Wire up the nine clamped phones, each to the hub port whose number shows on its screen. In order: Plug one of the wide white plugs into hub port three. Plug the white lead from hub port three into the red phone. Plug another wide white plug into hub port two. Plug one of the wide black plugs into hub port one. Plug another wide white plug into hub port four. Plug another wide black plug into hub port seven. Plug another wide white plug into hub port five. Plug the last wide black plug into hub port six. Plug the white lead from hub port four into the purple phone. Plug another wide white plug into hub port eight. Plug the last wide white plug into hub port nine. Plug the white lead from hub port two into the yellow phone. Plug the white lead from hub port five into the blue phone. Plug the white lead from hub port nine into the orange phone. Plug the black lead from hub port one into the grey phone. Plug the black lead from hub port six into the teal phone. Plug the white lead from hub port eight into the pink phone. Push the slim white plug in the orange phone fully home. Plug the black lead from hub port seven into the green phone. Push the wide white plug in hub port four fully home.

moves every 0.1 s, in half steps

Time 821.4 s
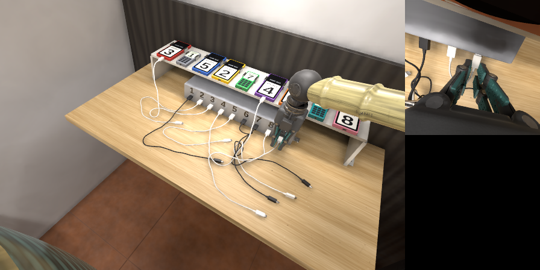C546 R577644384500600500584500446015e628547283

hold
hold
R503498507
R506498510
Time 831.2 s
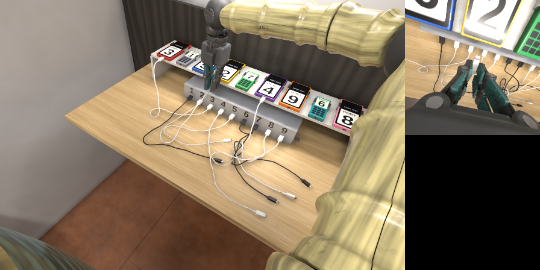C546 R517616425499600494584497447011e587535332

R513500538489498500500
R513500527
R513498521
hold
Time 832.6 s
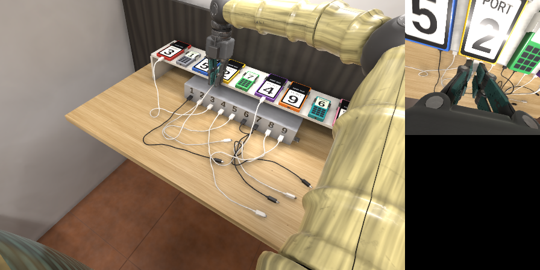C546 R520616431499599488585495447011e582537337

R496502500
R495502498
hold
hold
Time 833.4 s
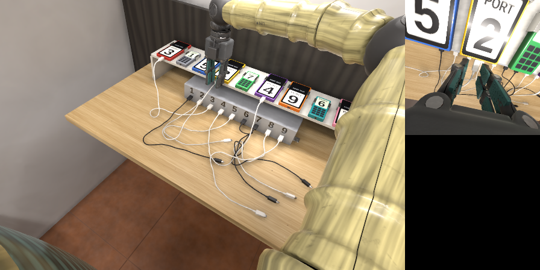C546 R519616431499600490585496447027e583537336

R498490496
R494470492
R495464467502514499479
R504478429504540498500
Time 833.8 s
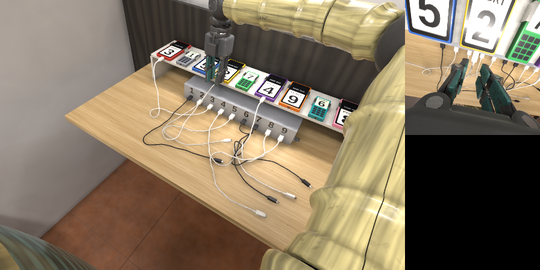C546 R519611426499600492580496440023e585534334

R515506399506560498500
R522530390507570497500
R520556395506568498500
R514580408504560498500e552518453
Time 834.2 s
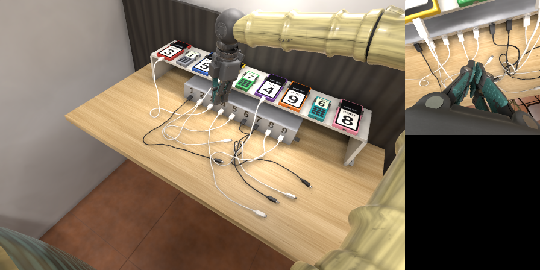C546 R523619403498600498543499410003e600530319

R513596426503548497500e536532472
R511606443501538497500
R510594457501528497500
R512568465501518497500
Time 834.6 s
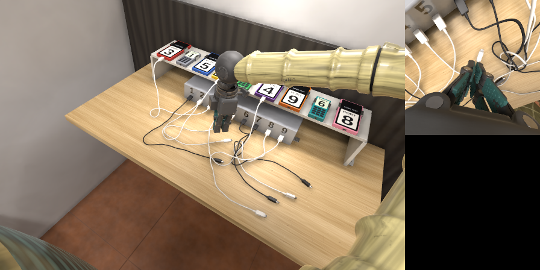C546 R525640392500600500518500402003e606537315

R514538475500510500537
R511516485
R508504494
hold
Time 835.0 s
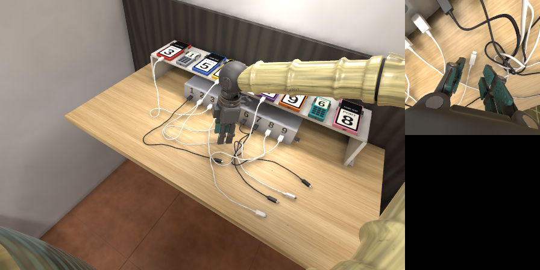C546 R528644389500600500515500401040e608539313

hold
R499498498
hold
hold
hold
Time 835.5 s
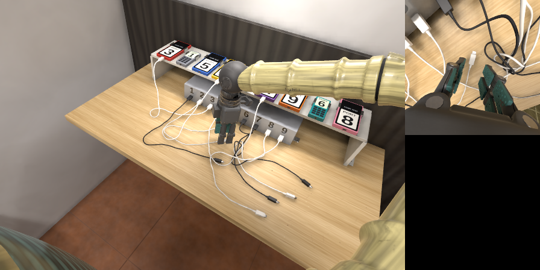C546 R528643389500600500515500401040e608539313

R499510503500498500482
R499522507500496500500
R499528507500496500500
R500526504
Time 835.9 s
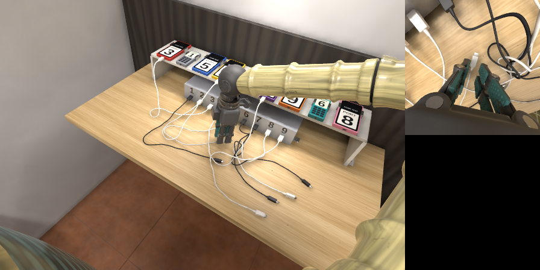C546 R528647390500600500517500401022e607540315

R498522501
R497518499
R497512499
R500504500
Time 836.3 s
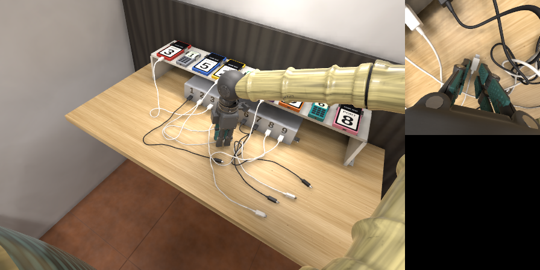C546 R527651390500600500517500401022e607542316

R500504500500498500490
R500504500500498500490
R500502500500500500482
hold
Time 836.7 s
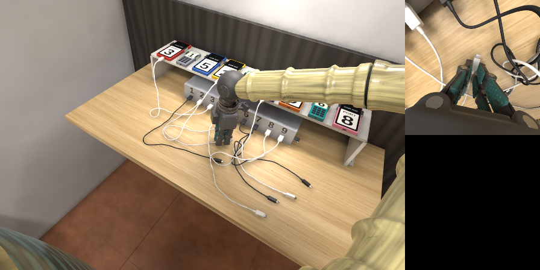C546 R527651390500600500518500402012e607542316

hold
hold
hold
hold
R500484500
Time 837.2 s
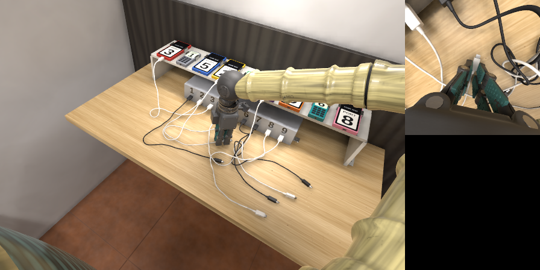C546 R527651390500600500518500402011e607542316

R498462501
R492430506500496500500
R484406513500490500500e497464493
R477392522500484500500e490460497
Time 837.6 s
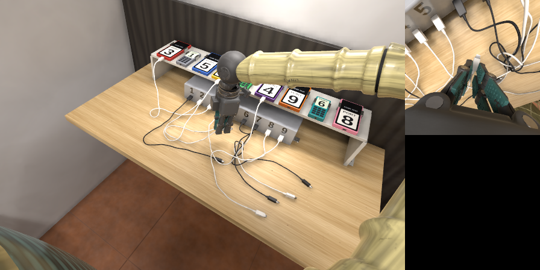C546 R525635392500600500522500403011e607536314

R472392527500482500500e481456506
R463398537499476498500e469460519
R452406548499468498500e457464533
R436432561500460500500
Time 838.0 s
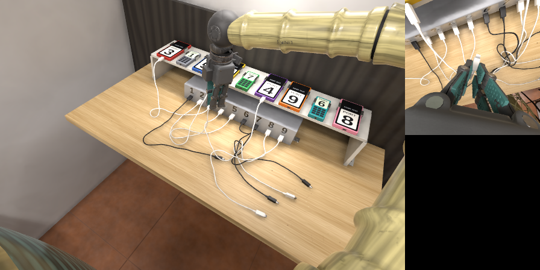C546 R517613401500600500542500409011e600528317

R424456574500452500500
R419484581500448500500
R419500583500446500500
R429514581502450499500
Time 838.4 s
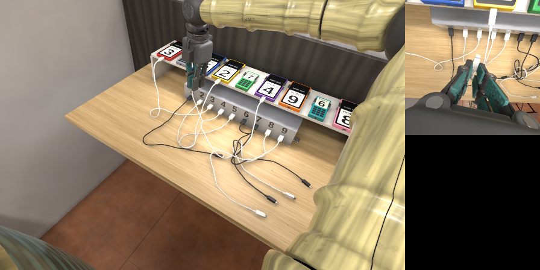C546 R500610418501600499574499432011e584528333

R444522579503456501500
R473528565503472501500
R499528546503488501500
R511518526
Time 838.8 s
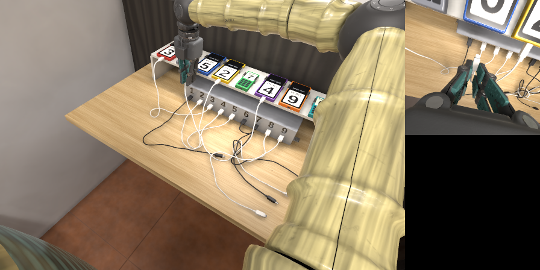C546 R495615431500600499584500446011e572534342

R509510511
R502504504
hold
hold
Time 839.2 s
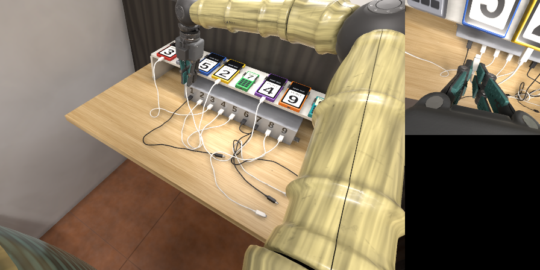C546 R496616432500600500584500446011e572535342

hold
hold
hold
R506500515
R513500531
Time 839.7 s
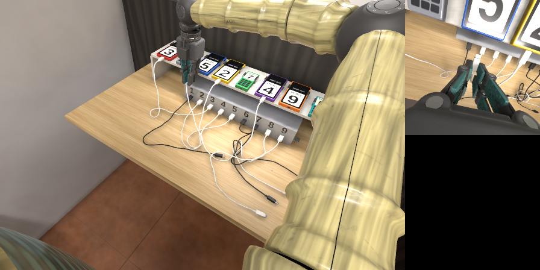C546 R497616434500600500584500446011e572535343

R515500537
R515500533
R514500524
R512500519
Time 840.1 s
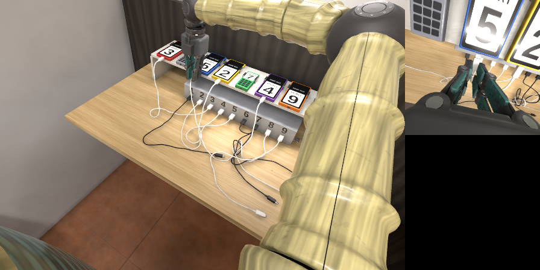C546 R500617440500600500584500446011e569537344

R506500510
R502498506
hold
hold
R507498512
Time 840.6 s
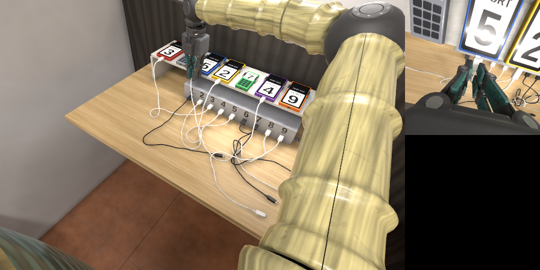C546 R500616441500600499584500446011e569537345

R511498517
R511498515
hold
hold
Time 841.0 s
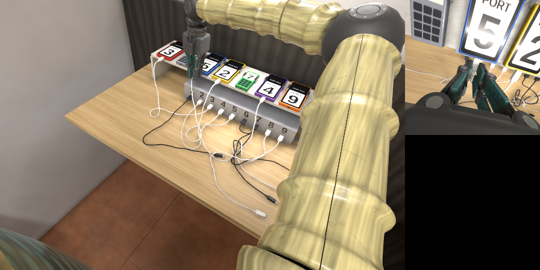C546 R501616442499600499584500446011e568538345

R503500503
R499500498
R498498496
hold
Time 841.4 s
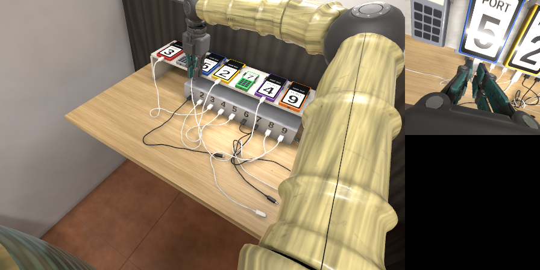C546 R501617442500600500584500446011e569537345

hold
R498498496499502498516
hold
R499498498500500500500
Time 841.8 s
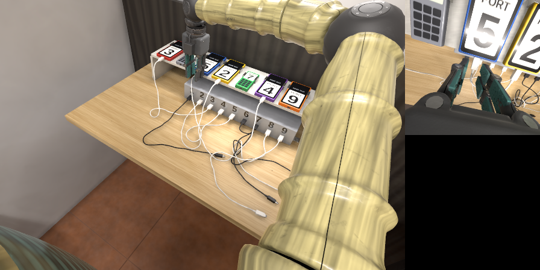C546 R501616441501600500584500446028e568537345

hold
R498490496
R494472490
R499462466500508500512
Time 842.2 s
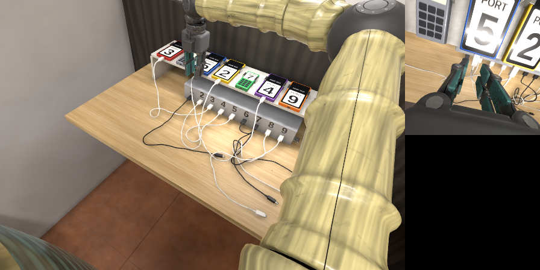C546 R500613440500600500584500446027e569536344

R513466432500520500500
R531478407500530500500
R542494392500536500500
R546504386498540501500
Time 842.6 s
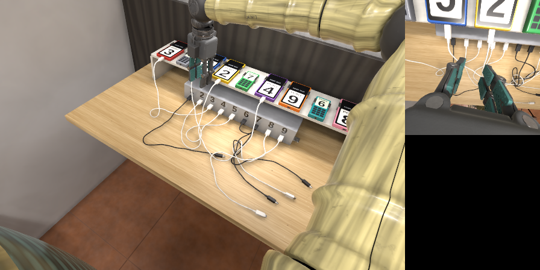C546 R507609419501600501569500428039e583528333

R546506386498542501500
R546506386498542501500
R547506383498542501500
R547506383497542499500e573496418
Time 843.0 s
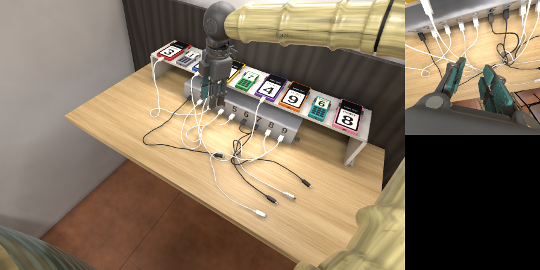C546 R517611395500600501544501410039e600524317

R547508383497542499500
R546508384496540502500
R546506386496540502500
R546506386498542501500
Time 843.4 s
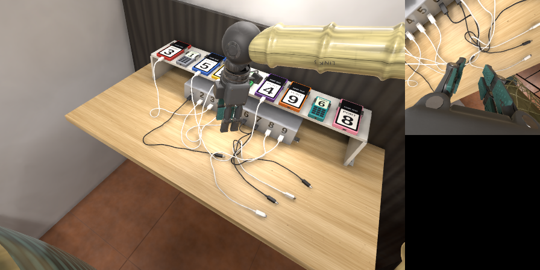C546 R527612370500600501515501401039e614525298

R547506383497542499500
R547508383497542499500e558526399
R546512386498542501500e555540396
R543526389498540501500
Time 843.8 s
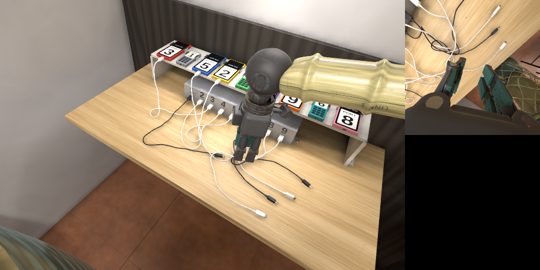C546 R536614346500600501484501401039e627530275

R541546395497538499500
R536564409497532499500
R530582425498528501500
R522580443498520501500
